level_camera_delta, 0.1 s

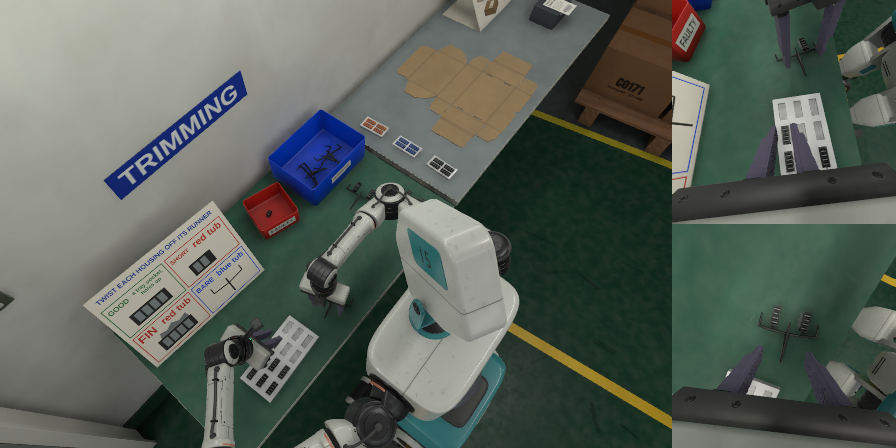R -78 1296 418, 0 100 0, 93 0 -37, 72. L -232 1265 318, 28 88 38, 81 0 -59, 23. Base. Camera 2141, -4 88 47, 100 4 0

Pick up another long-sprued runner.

R499523500 L500500500 B500500500
